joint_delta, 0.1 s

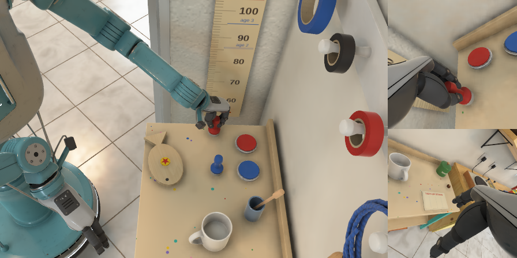R joints 95 2 -114 97 -134 75 -70, 472 44 235, 0 0 -100, 100 0 0, 96, tips 15 -12 123, 21 106 124, 4 106 125. L joints 6 36 -1 79 0 -69 80, 396 558 54, 0 0 -100, -26 -97 0, 9, tips 15 -33 124, 24 -56 126, 6 -58 125. Torso joints 309. Camera 824 -25 1047, -38 43 -82, 70 71 4

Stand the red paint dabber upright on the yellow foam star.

L497503503510503492498491t501489497i499506498m500503498
